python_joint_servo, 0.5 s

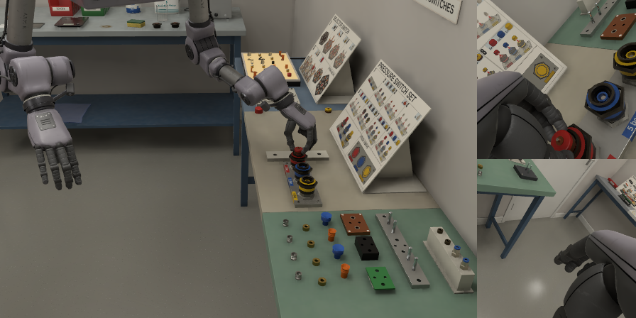R joints -22 12 135 6 -76 9, 350 -300 213, 0 0 -100, 100 0 0, 96, tips 15 -12 123, 26 105 124, 5 106 125, -16 106 122, -40 102 103. L joints -18 10 103 -17 -57 47, 370 380 82, 1 0 -100, -81 -58 -1, 18, tips 15 -27 124, 22 -61 125, 5 -59 125, -12 -42 56, -28 -39 51. Torso joints 694. Base. Camera 1361 -521 781, -72 49 -49, 56 83 1
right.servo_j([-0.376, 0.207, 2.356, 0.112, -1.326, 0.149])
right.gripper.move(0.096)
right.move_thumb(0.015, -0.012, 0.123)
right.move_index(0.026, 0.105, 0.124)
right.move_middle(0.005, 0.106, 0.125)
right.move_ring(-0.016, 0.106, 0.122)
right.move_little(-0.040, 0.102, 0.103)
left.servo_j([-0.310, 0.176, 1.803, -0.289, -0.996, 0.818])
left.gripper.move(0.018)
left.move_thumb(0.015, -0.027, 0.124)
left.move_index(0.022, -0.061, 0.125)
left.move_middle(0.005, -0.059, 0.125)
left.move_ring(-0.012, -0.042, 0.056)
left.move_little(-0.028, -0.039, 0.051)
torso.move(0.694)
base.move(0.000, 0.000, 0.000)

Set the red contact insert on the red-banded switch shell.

right.servo_j([-0.376, 0.209, 2.357, 0.113, -1.326, 0.150])
left.servo_j([-0.312, 0.175, 1.798, -0.286, -0.988, 0.805])
left.gripper.move(0.021)
left.move_thumb(0.015, -0.026, 0.124)
left.move_index(0.022, -0.062, 0.125)
left.move_middle(0.005, -0.060, 0.125)
left.move_little(-0.027, -0.040, 0.051)
